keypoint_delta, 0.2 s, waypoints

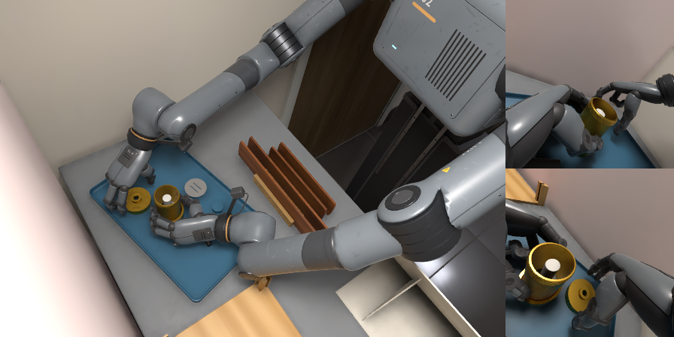R -182 788 448, 0 100 1, -60 0 -80, 80, tips 17 -2 124, 28 95 125, 6 96 125, -13 40 66. L -101 782 416, -59 37 72, 77 -1 63, 48, tips 17 -14 123, 26 -78 125, 6 -79 125, -14 -43 57. Base. Camera 832, 10 82 56, 99 -12 0

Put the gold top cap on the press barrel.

R498516498498500496502500504t500500500i500500500m500500500r500500500 L501499501488501491510501508t504459487i498521495m500522494r500500500 B500500500
